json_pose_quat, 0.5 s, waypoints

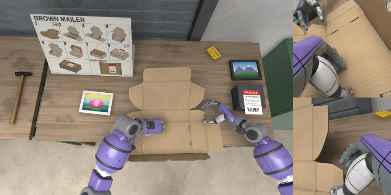R 640 -134 889, -1 77 -64, 100 1 -1, 49, tips 15 15 125, 21 79 125, 4 79 125, -13 80 121. L 563 108 868, 0 2 -100, -18 98 2, 40, tips 15 -19 124, 21 -74 125, 4 -75 125, -13 -75 121. Base. Camera 444 139 1784, 30 0 -95, -1 -100 0
{"right": {"position": [0.640, -0.134, 0.889], "rotation": [0.304, -0.639, -0.641, -0.298], "gripper": 0.049, "thumb": [0.015, 0.015, 0.125], "index": [0.021, 0.079, 0.125], "middle": [0.004, 0.079, 0.125], "ring": [-0.013, 0.080, 0.121]}, "left": {"position": [0.563, 0.108, 0.868], "rotation": [0.001, 0.088, -0.996, -0.009], "gripper": 0.040, "thumb": [0.015, -0.019, 0.124], "index": [0.021, -0.074, 0.125], "middle": [0.004, -0.075, 0.125], "ring": [-0.013, -0.075, 0.121]}, "base": [0.000, 0.000, 0.000]}

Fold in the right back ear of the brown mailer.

{"right": {"position": [0.636, -0.115, 0.883], "rotation": [0.302, -0.641, -0.640, -0.298], "thumb": [0.014, 0.015, 0.125], "index": [0.021, 0.080, 0.125], "ring": [-0.012, 0.079, 0.122]}, "left": {"position": [0.561, 0.109, 0.852], "rotation": [0.005, 0.088, -0.996, -0.026], "gripper": 0.047, "thumb": [0.015, -0.019, 0.125], "index": [0.022, -0.087, 0.126], "middle": [0.004, -0.076, 0.127]}, "base": [0.001, 0.000, 0.000]}
